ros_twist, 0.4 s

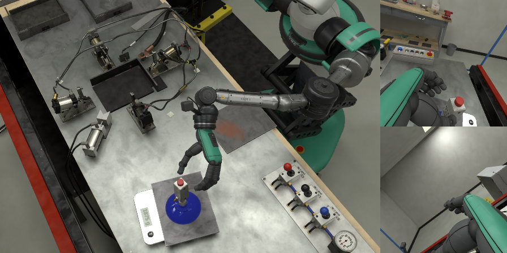R 504 -107 439, 55 83 -12, 83 -52 20, 96, tips 15 -12 123, 21 106 124, 4 106 125, -13 107 122, -28 104 102. L 792 323 193, 76 16 -63, 22 -98 2, 51, tips 15 -14 124, 20 -80 125, 4 -80 125, -13 -80 121, -27 -82 109. Camera 1019 755 1200, -26 -48 -84, -86 52 -3

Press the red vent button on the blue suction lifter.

right_twist: {linear: {x: 0.000, y: 0.000, z: 0.000}, angular: {x: 0.00, y: 0.00, z: 0.00}}
right_gripper: {position: 0.096}
right_thumb: {thumb_x: 0.000, thumb_y: 0.000, thumb_z: 0.000}
right_index: {index_x: 0.000, index_y: 0.000, index_z: 0.000}
right_middle: {middle_x: 0.000, middle_y: 0.000, middle_z: 0.000}
right_ring: {ring_x: 0.000, ring_y: 0.000, ring_z: 0.000}
right_little: {little_x: 0.000, little_y: 0.000, little_z: 0.000}
left_twist: {linear: {x: 0.039, y: 0.081, z: 0.046}, angular: {x: -0.01, y: 0.02, z: -0.08}}
left_gripper: {position: 0.051}
left_thumb: {thumb_x: 0.000, thumb_y: 0.000, thumb_z: 0.000}
left_index: {index_x: 0.002, index_y: 0.001, index_z: 0.003}
left_middle: {middle_x: 0.000, middle_y: 0.000, middle_z: 0.000}
left_ring: {ring_x: 0.000, ring_y: 0.000, ring_z: 0.000}
left_little: {little_x: 0.000, little_y: 0.000, little_z: 0.000}
